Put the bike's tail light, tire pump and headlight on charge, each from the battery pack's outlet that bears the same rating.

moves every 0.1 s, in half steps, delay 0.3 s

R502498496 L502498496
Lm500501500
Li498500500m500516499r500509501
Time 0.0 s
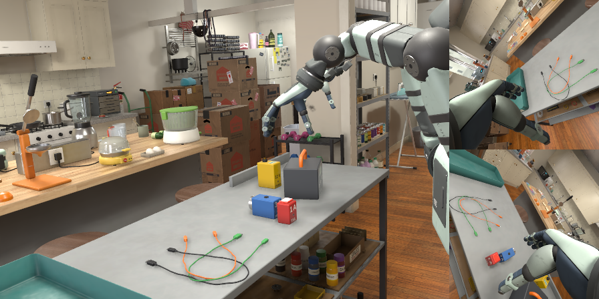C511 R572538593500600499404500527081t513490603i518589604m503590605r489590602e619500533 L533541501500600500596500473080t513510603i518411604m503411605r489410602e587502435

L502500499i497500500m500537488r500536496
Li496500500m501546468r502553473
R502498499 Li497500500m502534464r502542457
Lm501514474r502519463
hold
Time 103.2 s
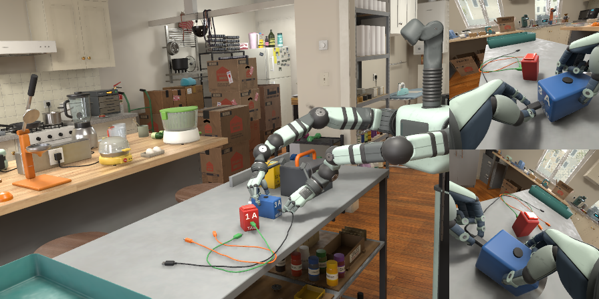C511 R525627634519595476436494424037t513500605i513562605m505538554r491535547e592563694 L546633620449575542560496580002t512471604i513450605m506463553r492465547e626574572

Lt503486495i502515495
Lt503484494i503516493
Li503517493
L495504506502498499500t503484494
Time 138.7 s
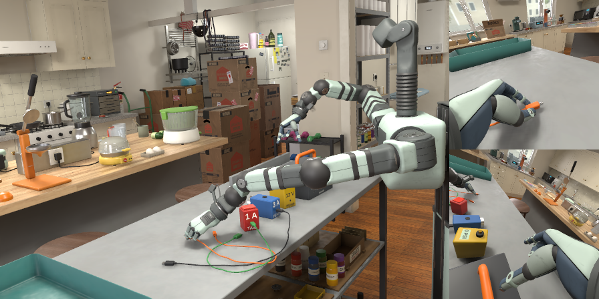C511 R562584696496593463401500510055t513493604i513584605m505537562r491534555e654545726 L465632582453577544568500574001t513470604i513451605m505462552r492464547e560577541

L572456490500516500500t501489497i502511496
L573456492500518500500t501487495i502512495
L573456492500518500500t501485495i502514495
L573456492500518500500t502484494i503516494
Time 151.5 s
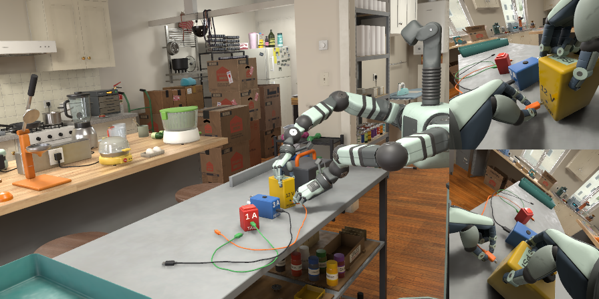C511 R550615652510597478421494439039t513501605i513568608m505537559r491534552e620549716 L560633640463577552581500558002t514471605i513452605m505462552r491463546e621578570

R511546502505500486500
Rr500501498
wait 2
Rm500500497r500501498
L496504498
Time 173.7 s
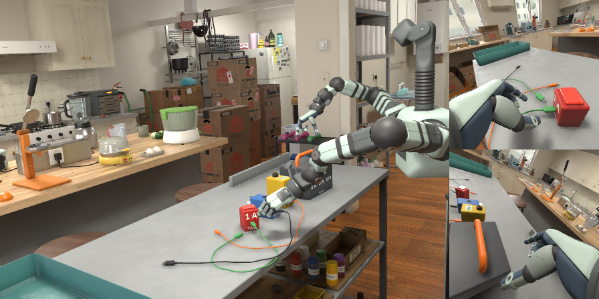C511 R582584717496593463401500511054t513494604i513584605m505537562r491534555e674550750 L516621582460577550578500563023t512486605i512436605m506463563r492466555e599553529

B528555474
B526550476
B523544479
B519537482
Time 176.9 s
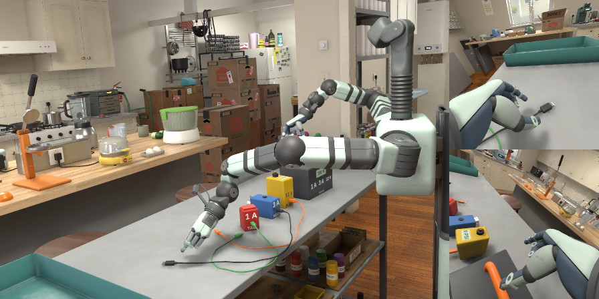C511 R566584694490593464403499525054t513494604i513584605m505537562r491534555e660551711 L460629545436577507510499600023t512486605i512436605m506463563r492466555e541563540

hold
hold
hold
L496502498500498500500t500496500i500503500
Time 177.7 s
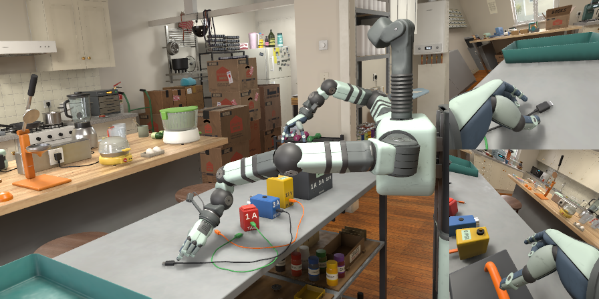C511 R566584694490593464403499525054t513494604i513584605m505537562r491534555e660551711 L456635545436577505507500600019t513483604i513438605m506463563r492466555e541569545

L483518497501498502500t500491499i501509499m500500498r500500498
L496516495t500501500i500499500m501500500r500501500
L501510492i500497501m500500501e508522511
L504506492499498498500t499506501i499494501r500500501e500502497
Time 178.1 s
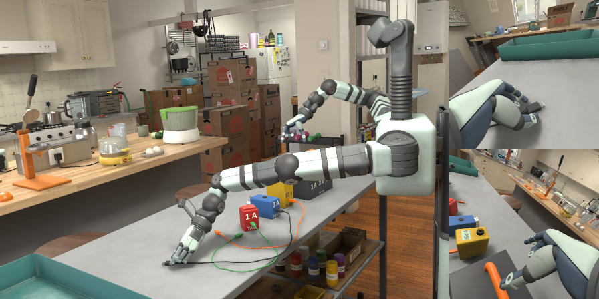C511 R566584694490593464403500525054t513494604i513584605m505537562r491534555e660551711 L451639545436576504505499600009t513476603i513445604m505463561r492466554e544581558

Lt499505501i499495501
Lt498504501i498494501
Li498494501
Rt500503500i500497500 Lt498500501i499497501
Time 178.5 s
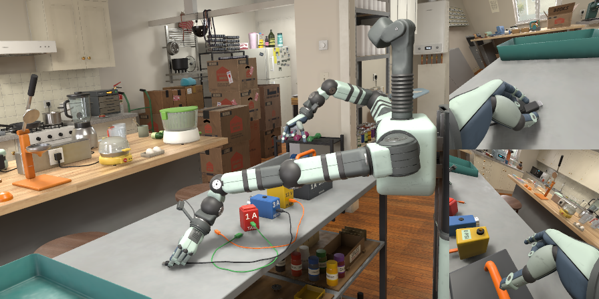C511 R566584694490593464403499525054t513494604i513584605m505537562r491534555e660550711 L451639544436576502504500600014t514480604i514443605m505463562r492466555e545583560

Rt500506500i500494500 Lt498496500i499502500
Rt500506500i500494500 Lt498495500i499503501
Rt500506501i500495501 Lt498494499i499504500
Rt501518500i501483500m501500498r500500498 Lt499494500i500504500
Rt500501500i500501500m501500500r501500500 Lt499495500i500505500
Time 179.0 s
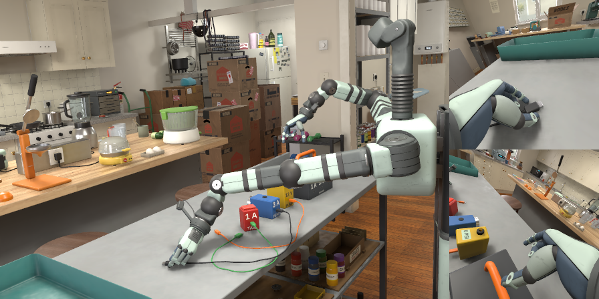C511 R566584694490593464403499525046t513499604i513578605m505537562r491534555e660550711 L451639544435576502504500600012t514479605i513444605m505463562r492466555e545583560

Ri500505499m500500501 Lt499496500i500505500
Rr500500501 Li500506500
Lt500493498i501507498m500500499
Lt500486495i502514494m500500497r500500498
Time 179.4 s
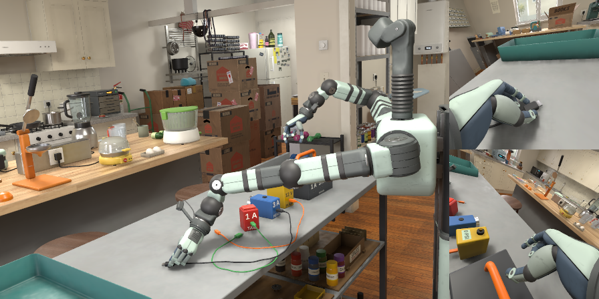C511 R566584694490593464403499525038t513505605i513575606m505537562r492534555e660550711 L451639544435576502503501600006t514474605i513447606m505463563r492466555e545583560

Rt500499500 L504508502t501481493i503519492
L504504502m500500497r500500497
Lm500500497e502502503
L504502499r500500498
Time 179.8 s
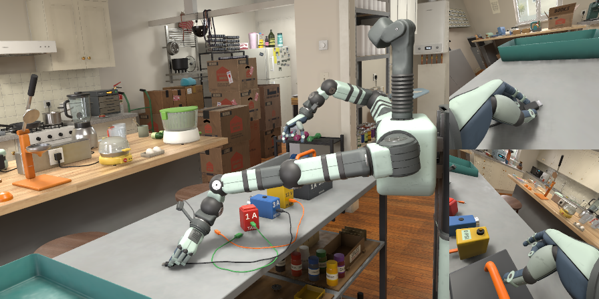C511 R566584694490593464403499525043t513501605i513577605m505537563r491534555e660550711 L451639544436576502504501600004t514472604i514448605m505463560r492466554e545583560

Lm500500497r500500498
hold
Lm500500498r500500498
L504496499m500500498r500499498
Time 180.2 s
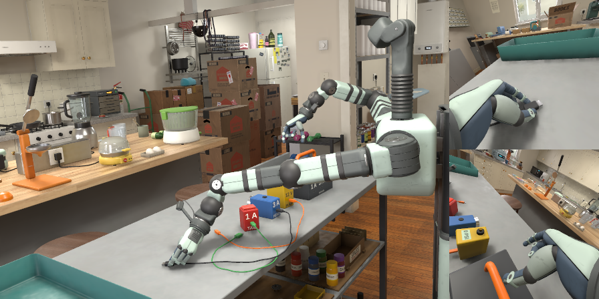C511 R566584694490593464403499525044t513501605i513577605m505537563r491534555e660551711 L451639544436577502504500600004t514472604i514448606m505463557r492466551e545584560

L503488500501502502500e494488485
L507476503501504502500t501485495i502516494m500499498r500499498e485462459
L516472498500504500500t501492498i501510497e481446442
L527474500500508500500t501493498i500509497r500499499e486440436
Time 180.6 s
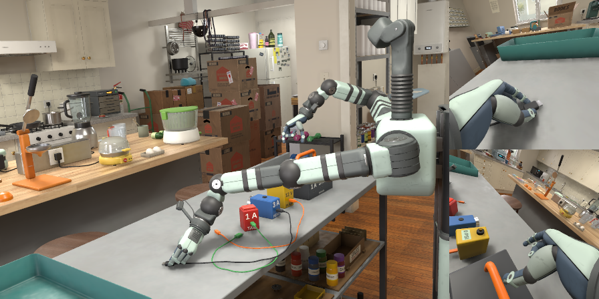C511 R566584694490593464403500525044t513501605i513577605m505537563r491534555e660551711 L450638545436576503505500600004t514472604i514448606m505463554r492465549e544582559

L533480508500516500500r500499499
L542484517500522500500t501490497i500511496
L552486527502528499500t501488496i501512496
L559488531500534497500t501485495i502514495
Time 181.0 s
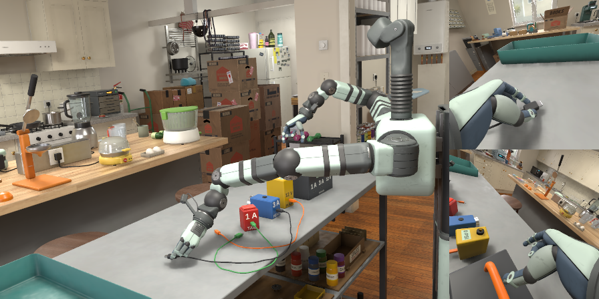C511 R566584694490593464403499525044t513501605i513577605m505537563r491534555e660551711 L455633546436576507512500599005t514473605i513448605m505462553r492464547e541569545

L563492533500536500500t502483494i503516494
L566492536500538500500t502482493i503518493
L566492536500538500500t502483494
L567492535500538500500i503517493
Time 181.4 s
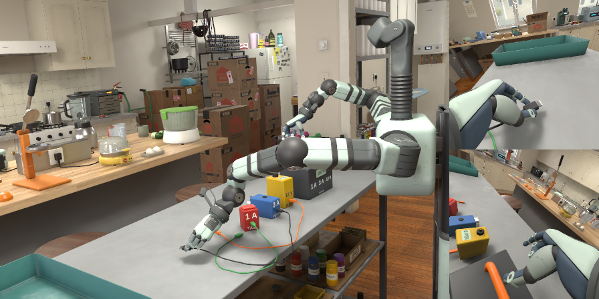C511 R566584694490593464403500525044t513501605i513577605m505537563r491534555e660551711 L467631553439576522535500594005t514473604i513449605m505462553r492464547e543560529

L565492535502538499500
L565490535502538499500t500488496i502512496
L565490535500536500500t500490497i501510497
L563490536500536500500t500492498i501508498
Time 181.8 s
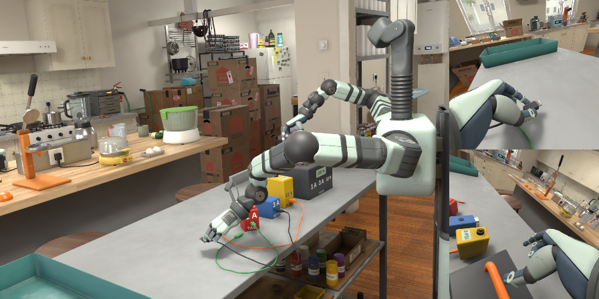C511 R566584694490593464403500525044t513501605i513577605m505537563r491534555e660551711 L481629562448576539560500580004t514473604i513449605m505462553r492464547e546555518

L562492534500538500500
L563490536500538500500
L565490535500538500500
L565490535500538500500
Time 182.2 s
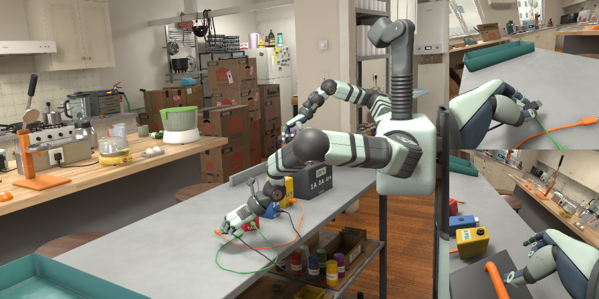C511 R566584694490593464403500525044t513501605i513577605m505537563r491534555e660551711 L497627571463577552582500558005t514473605i513448606m505462553r492464547e550553509

L563490536500538500500
L563490536502538499500
L563490536502538499500i501510497
L563490536500538500500
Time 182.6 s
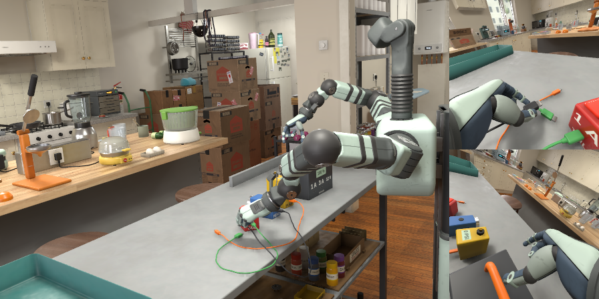C511 R566584694490593464403499525044t513501605i513577605m505537563r491534555e660550711 L511625580479577560595500533005t514473605i513448606m505462553r492464547e555553501

L563490536500538500500
L561490537501536502500i501509497
L561490540501536502500
L561492540500538500500
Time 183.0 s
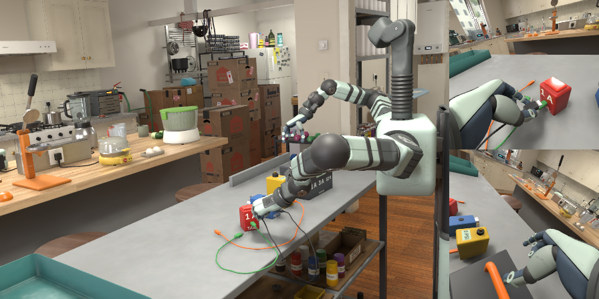C511 R566584694490593464403499525044t513501605i513577605m505537563r491534555e660550711 L524623587495577564600500508005t514473605i513448606m505462553r492464547e558555496

L559494544502538499500
L555496549502538499500
L552498551500536500500
L550498555500536500500e474502539
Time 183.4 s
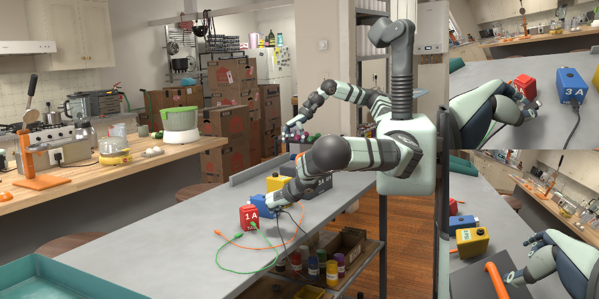C511 R566584694490593464403499525044t513501605i513577605m505537563r491534555e660550711 L539622598515576563597500477005t514473605i513448605m505462553r492464547e557555497

L550498555500538500500e474502543
L550498555500538500500
L550498555500536500500
L549498554500536500500
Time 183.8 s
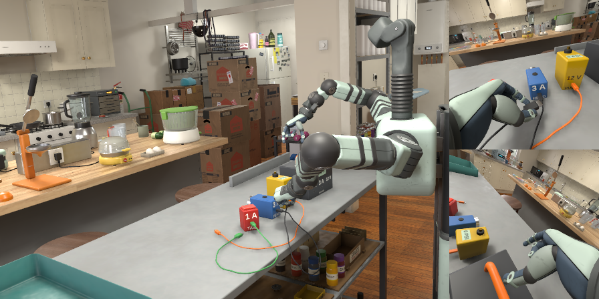C511 R566584694490593464403500525044t513501605i513577605m505537563r491534555e660550711 L549622608530577557589500454005t514473605i513448605m505462553r492464547e552555505

L545498549500534500500
L537498540502528499500
L527500527502518499500
L516498515500510500500
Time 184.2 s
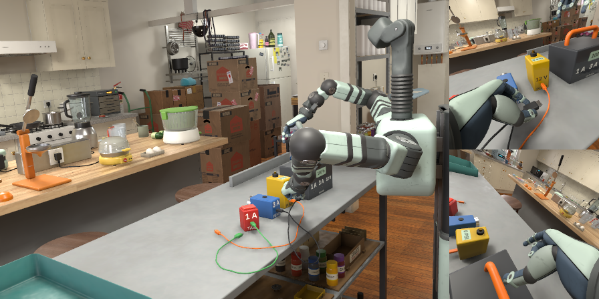C511 R566584694490593464403500525044t513501605i513577605m505537563r491534555e660551711 L560621620544577547573500432005t514473605i513448605m505462553r492464547e547553518

L508498504
hold
hold
hold
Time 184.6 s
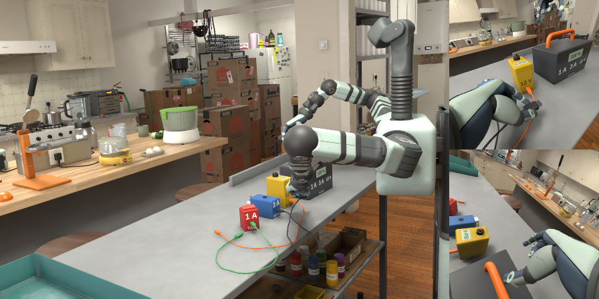C511 R566584694490593464403500525044t513501605i513577605m505537563r491534555e660551711 L564621625548577542566500425005t514473605i513448605m505462553r492464547e545552523

hold
hold
L500500497
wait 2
L500498497
B498497502
B495490506
B490481511
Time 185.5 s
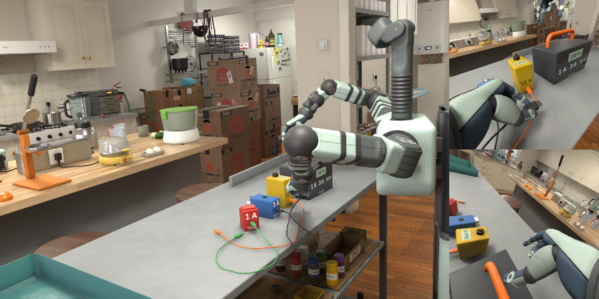C511 R566584694490593464403500525044t513501605i513577605m505537563r491534555e660551711 L564622624548577542566500425005t514473605i513448605m505462553r492464547e545553523

B486472517
B482463522
B478456526
B475451529
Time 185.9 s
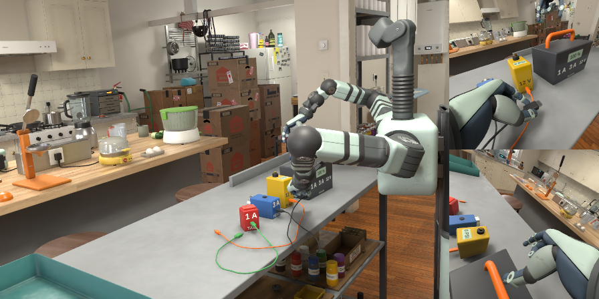C511 R567584696491593464403500522044t513501605i513577605m505537563r491534555e662551718 L567622626547576544568500427005t514473605i513448605m505462553r492464547e554553525

B473446532
B472442535
B471440536
B471440536
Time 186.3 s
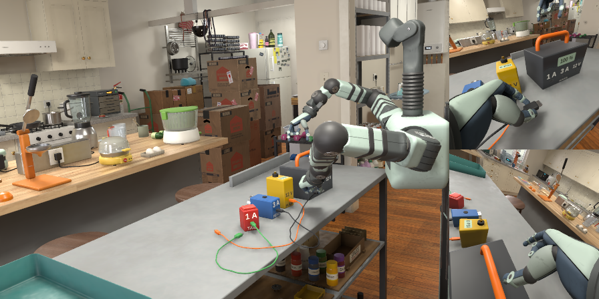C511 R575584705494593463401499514044t513501605i513577605m505537563r491534555e667551735 L580621635543577547574500433005t514473605i513448605m505462553r492464547e576553534

B471441535
B472443534
B474447532
B477452529
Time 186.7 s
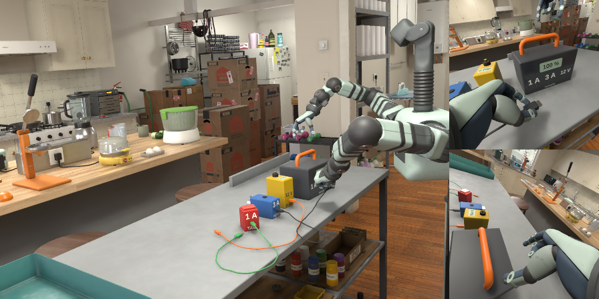C511 R583584719499593462400499502044t513501605i513577605m505537563r491534555e671550757 L597622651537577552582500442005t514473605i513448605m505462553r492464547e602553548

B480458525
B483465521
B486474516
B491483510
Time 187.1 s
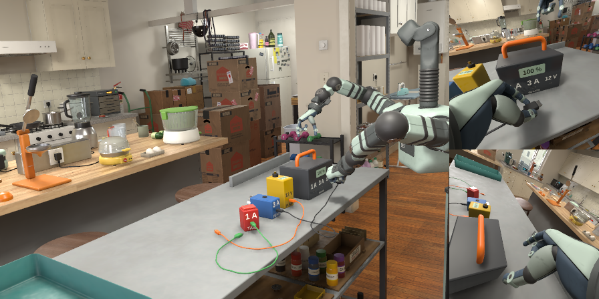C511 R588584729502593462400499494044t513501605i513577605m505537563r491534555e672550775 L607621662533577555586500449005t514473605i513448605m505462553r492464547e622553560

B496492505
hold
hold
hold
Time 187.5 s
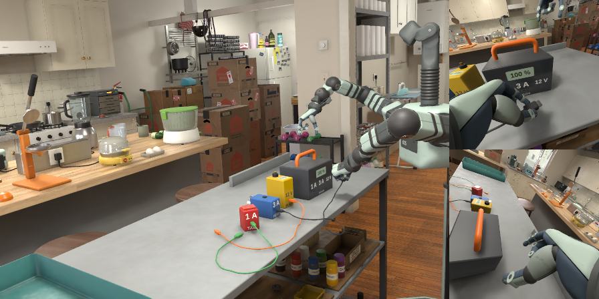C511 R590584734503593462401499489044t513501605i513577605m505537563r491534555e672550783 L612621668530577556588500453005t514473605i513448605m505462553r492464547e630553566

L504498502
hold
hold
hold
